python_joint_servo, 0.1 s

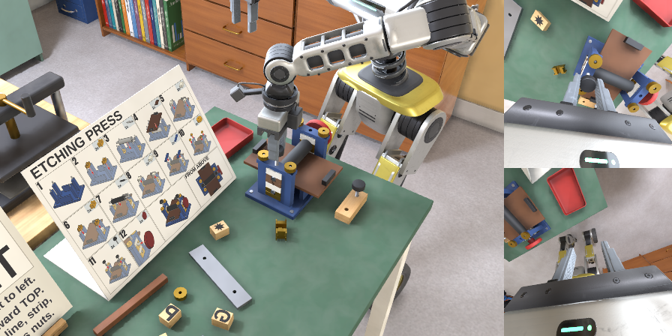R joints 131 49 -102 118 -57 95 -112, 335 -176 1122, 0 1 -100, -1 -100 -1, 48. L joints 123 19 -130 86 -55 67 164, 490 111 997, 0 -1 -100, -91 -42 0, 28. Torso joints 406. Base. Camera 1111 743 1761, -48 -55 -68, -75 66 0
right.servo_j([2.292, 0.855, -1.787, 2.059, -0.998, 1.652, -1.957])
right.gripper.move(0.048)
left.servo_j([2.141, 0.335, -2.277, 1.505, -0.952, 1.178, 2.856])
left.gripper.move(0.028)
torso.move(0.406)
base.move(0.000, 0.000, 0.000)

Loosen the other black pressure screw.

left.servo_j([2.091, 0.368, -2.195, 1.500, -1.024, 1.237, 2.387])
left.gripper.move(0.043)
